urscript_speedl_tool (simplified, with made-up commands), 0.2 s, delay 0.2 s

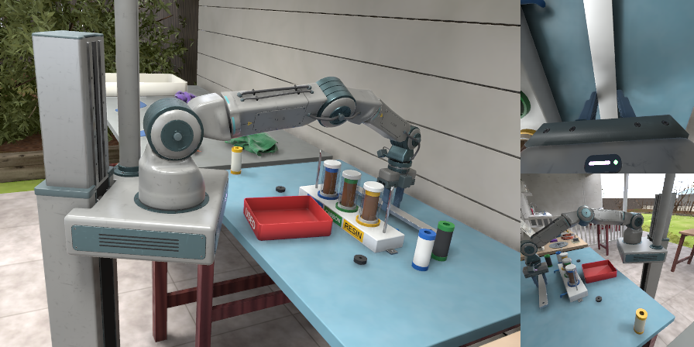R 445 528 1256, -1 100 0, 89 1 46, 34. Base. Camera 557, 3 34 94, 100 -7 0

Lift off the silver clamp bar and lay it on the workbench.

speedl(in_tool([0.001, 0.001, 0.015, 0.00, 0.00, 0.00]), a=5)
rq_move(198)
set_base([0.000, 0.000, 0.00])
